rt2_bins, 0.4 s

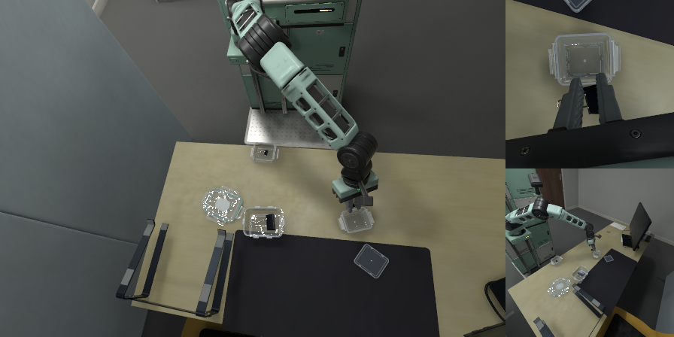R 831 269 80, 36 11 -93, 48 -87 8, 16. Camera 1060 143 908, -36 -21 -91, -14 97 -17

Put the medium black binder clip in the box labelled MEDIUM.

0 152 138 120 125 128 160 233
